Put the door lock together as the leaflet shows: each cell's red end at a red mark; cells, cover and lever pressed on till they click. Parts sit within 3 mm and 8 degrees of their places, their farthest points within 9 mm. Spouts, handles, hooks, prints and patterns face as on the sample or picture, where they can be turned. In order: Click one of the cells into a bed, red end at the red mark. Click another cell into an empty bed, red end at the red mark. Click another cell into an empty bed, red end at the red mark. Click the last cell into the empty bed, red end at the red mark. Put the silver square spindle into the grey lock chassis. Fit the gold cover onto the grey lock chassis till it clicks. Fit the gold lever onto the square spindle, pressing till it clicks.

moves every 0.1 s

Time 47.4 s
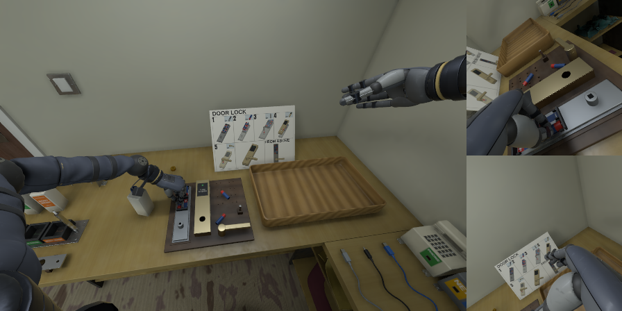C542 R563546349422552534549518585096t515488623i521606624m504606625r487607622l472604602e622574265 L443659354502600492402500482000t515459625i517448626m507457566r490460559l479459553e384568302

L507485498501504500500t500505499i499494500m500500505r500499504
L522481495502511500500t500512499i498485500m500500506r500501504l500501506e504489506
L535484490502518501500t500512500i498483501m500500506r500502503
L546491487502523501500i499489499r500501503
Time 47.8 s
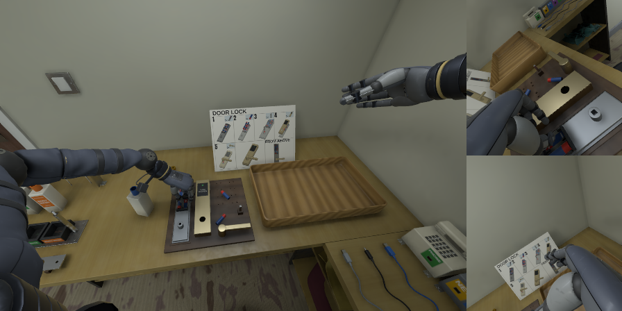C542 R563546349422552534549518585096t515488623i521606624m504606625r487607622l472604602e622573264 L454653350499600494400500501009t515470624i515436626m507457573r490461563l478461559e387564303

L550495487502525500500
L550498487502526499500t500501500e532503526
L549500487502526499500r500499501e536503526
L548500486502525499500r500499501e537503524
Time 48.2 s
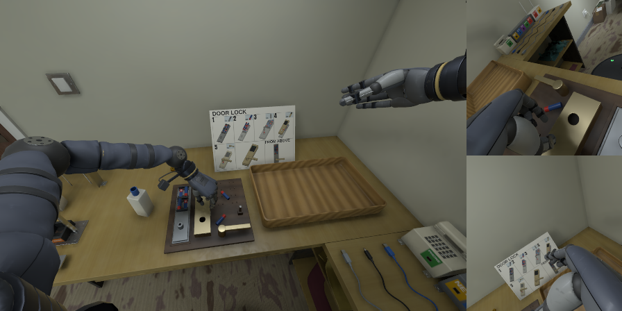C542 R563547349422553533549519585096t515488623i521606624m504606625r487607622l472604602e622574264 L475653345499600498408500539011t515472625i515434626m507457574r490460565l479461559e400566314

L545500487502524499500
L535499490502519499500
L523500494501512499500
L511500497500506500500
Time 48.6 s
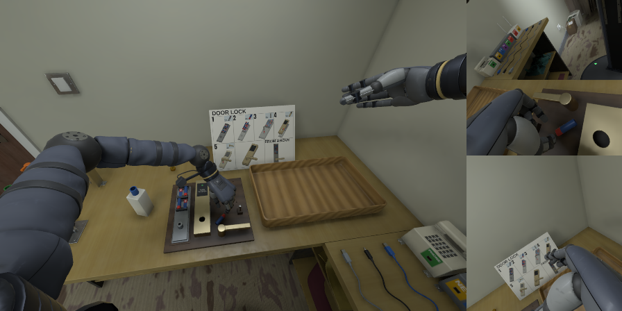C542 R563546349422552534549519585096t515488623i521606624m504606625r487607622l472604602e622573264 L488652341499600500420499560011t515472625i515434626m507457574r490460566l479460559e412568321

L503500499500502500500
hold
hold
L496509495
